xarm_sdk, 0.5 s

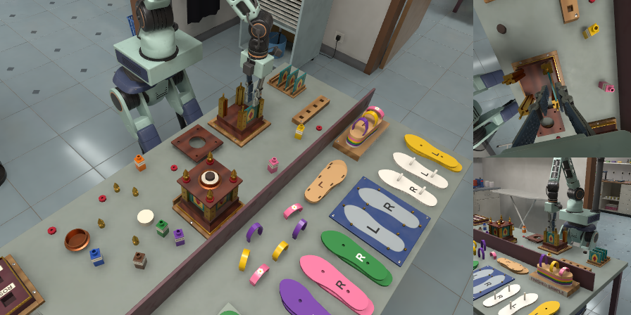R 435 88 940, 0 0 -100, 100 0 0, 19. Base. Camera 1030 -713 1746, -41 52 -75, 73 68 6
arm.set_servo_cartesian([435.1, 87.9, 940.1, 179.9, -0.1, 90.0])
arm.set_gripper_position(117)
base.move(0.0, 0.0, 0.0)

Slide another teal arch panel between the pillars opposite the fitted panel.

arm.set_servo_cartesian([413.8, 167.7, 987.7, 180.0, -0.1, 90.0])
base.move(-0.1, -0.2, 0.0)
